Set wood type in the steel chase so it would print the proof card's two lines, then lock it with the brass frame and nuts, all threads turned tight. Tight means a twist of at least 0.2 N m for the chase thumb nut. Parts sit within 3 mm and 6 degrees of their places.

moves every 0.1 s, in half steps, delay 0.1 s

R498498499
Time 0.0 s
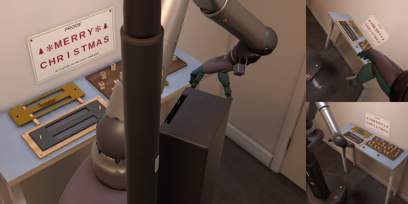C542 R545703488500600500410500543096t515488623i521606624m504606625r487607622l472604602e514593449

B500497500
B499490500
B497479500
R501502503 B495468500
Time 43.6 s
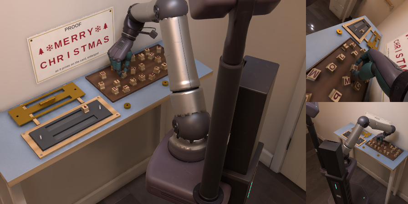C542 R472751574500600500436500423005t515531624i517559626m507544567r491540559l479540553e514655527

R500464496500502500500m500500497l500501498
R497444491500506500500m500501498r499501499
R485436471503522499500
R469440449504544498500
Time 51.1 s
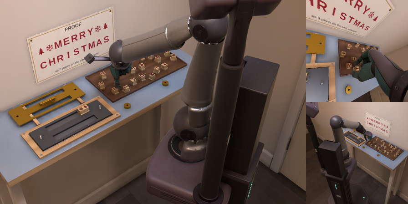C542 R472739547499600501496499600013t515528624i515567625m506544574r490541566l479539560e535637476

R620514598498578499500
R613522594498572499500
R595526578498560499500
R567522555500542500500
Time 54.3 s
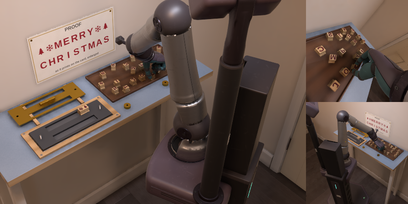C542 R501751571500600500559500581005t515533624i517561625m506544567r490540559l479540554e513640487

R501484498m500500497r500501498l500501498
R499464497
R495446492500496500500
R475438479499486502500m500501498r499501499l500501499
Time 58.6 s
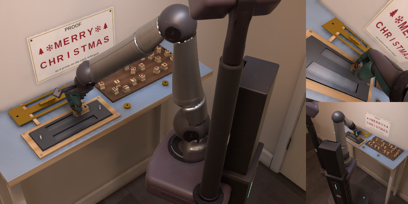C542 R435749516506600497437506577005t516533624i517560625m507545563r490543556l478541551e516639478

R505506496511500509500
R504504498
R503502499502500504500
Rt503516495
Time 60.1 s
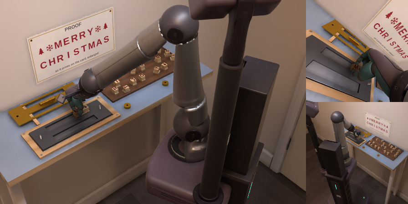C542 R435750516500600503437498577010t516530624i516566626m507545563r490543556l478541551e517639477

hold
R502498501t500498501
R502492501
R502484501
R508464505500504500500m500499502r500499501l500499501
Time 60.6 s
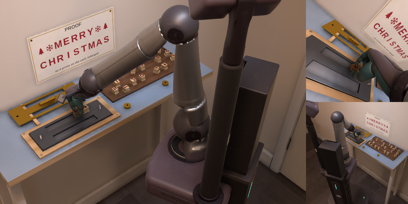C542 R435750516500600503437498577014t516527624i516566626m507545563r490543556l478541551e517639477

R518448516500510500500t499501500m500499505r500497503l501498503
R541442540500526500500i499500500m500500506r500498506l501498505
R567450567500544500500m500500506l500499504
R593468593500562500500m500500502r500500503
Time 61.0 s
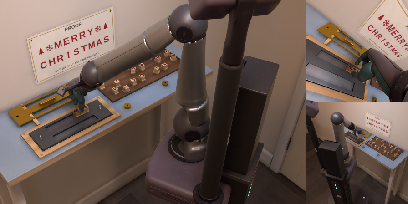C542 R438743518500600503442498581013t516527625i516566626m507544567r490540559l479539554e524638477

R607484607499572502500m500500502r500500502l500500502
R612494615498576499500m500500502r500500502
R614498616500578500500r500500502l501500502
R615498617500578500500m500500502r500500502
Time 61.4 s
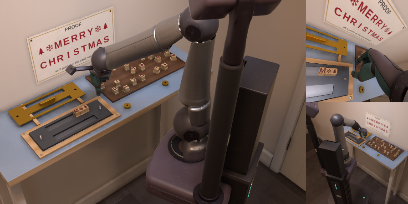C542 R455739535501600502477498597013t515527625i515566626m507544571r490540563l478539557e529637477

R615500617500578500500m500500502r500500502l500500502
R615500617500578500500
R615500617500578500500m500500502r500500501l500500501e432508521
R616500615500578500500e421512530
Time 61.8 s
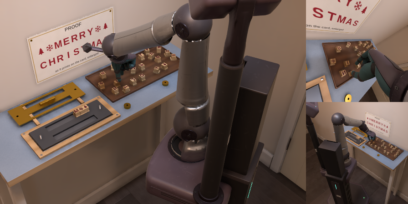C542 R474739556501600501524499597013t515527625i515566626m507544573r490540565l478539559e524638479

R615498614500578500500e413518544
R614498616500578500500e411526561
R614500616502578501500e413536580
R615504617502578501500
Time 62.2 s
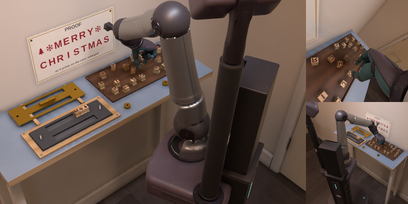C542 R494739576501600499565500576013t515527625i515566626m507544574r490540566l478539559e510640485

R615508614502578501500
R609518608500572500500
R598524596500564500500
R573524571500548500500
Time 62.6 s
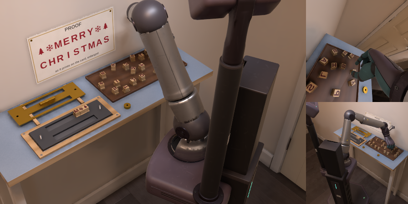C542 R513740596500600500593500538013t515527625i515566626m507544574r490540566l478539559e497649504

R546518544503530499500
R521510518503514499500
hold
hold
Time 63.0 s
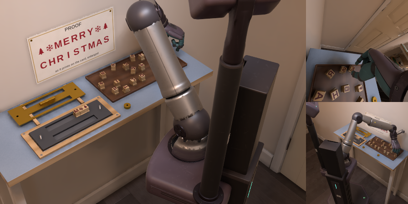C542 R523744606500600500599500516013t515527625i515566626m507544574r490540566l478539559e493657517

hold
R501498498
hold
R500496496
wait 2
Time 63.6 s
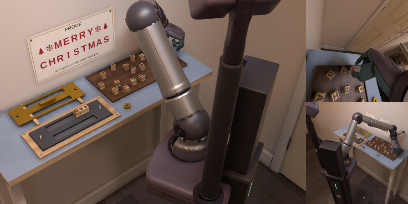C542 R523744606500600500599500516013t515527625i515566626m507544574r490540566l478539559e493657517

hold
R503510495500502500500
R506522494500504500500
R506534494
R505534496
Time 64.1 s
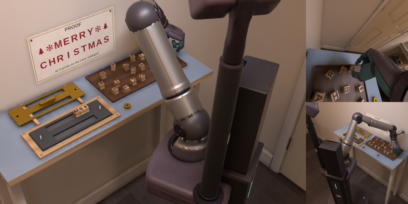C542 R523745605500600500599500515013t515527625i515566626m507544574r490540566l478539559e493658517

R502528497
R502518497t500506500i500494500
hold
Rt500506500i501494500
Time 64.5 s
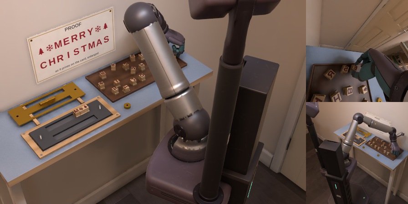C542 R524750605500600500599500514011t515529625i515565626m507544574r490540566l478539559e492659519

R501500498t500502499i501498499
Rt500507498i501492498m500500499r500500499l501500499
Rt501513496i502487496m500500497r500500497l501500497
Rt501517494i502483494
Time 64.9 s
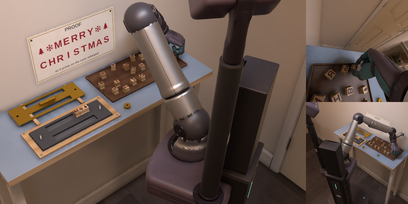C542 R524751605500600500599500514006t515532625i516561626m507544574r490540566l479539559e491660519

Rm500500497r500500497l501500497
Rm500500497r500500497l501500498
Rt502516495m500500497l500500498
Rm500500497r500500497l500500498
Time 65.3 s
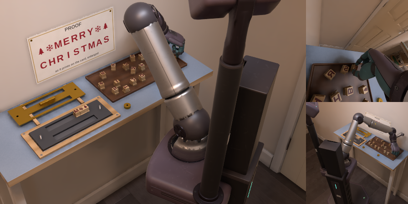C542 R524751605500600500599500514005t515533624i515560626m507544570r490540562l479539556e491660519

R501494498
R501484498m500500497r500501497l500501498
R499462497
R494444491499496502500m500500497l500501498
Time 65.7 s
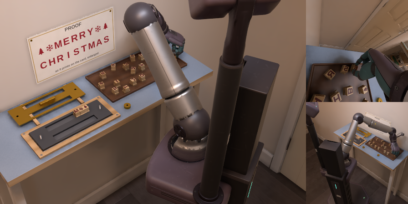C542 R524750605500600500599500514005t515533624i516560626m507544567r490540559l479539553e492659518

R476436475499484502500m500500497r499501499
R453442451499468502500
R425458424499450502500e539436399
R407476405500438504500m500501499r500501499l500501499
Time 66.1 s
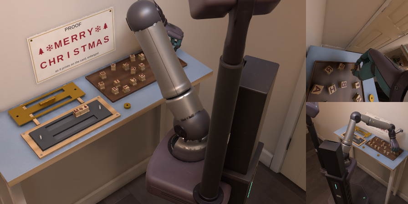C542 R520741601499600500598501522005t515533624i516560626m507544563r490541557l478540551e494654511

R394490394498430503500
R390498389498428503500
R390500389498426503500
R390500389497426505500
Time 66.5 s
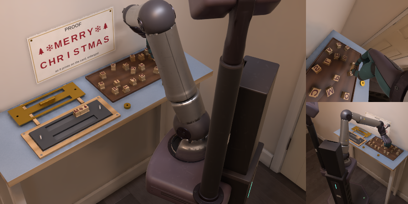C542 R503738584498600498582502558005t515533624i516560626m507545562r490542556l478541551e504643492

R389500391495428504500
R389500391496428502500
R389498391496428502500
R389498391496426502500
